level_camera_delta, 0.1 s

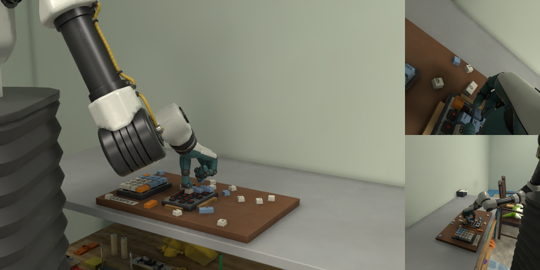R -20 434 1297, 3 100 5, 57 -6 82, 14, tips 18 26 107, 17 68 108, 6 43 74, -10 40 66, -22 39 59. Base. Camera 485, 0 22 97, 100 1 0

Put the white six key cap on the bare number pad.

R523492514499511501501t500500501i501500500m500500500r500500500l500500499 B500500500
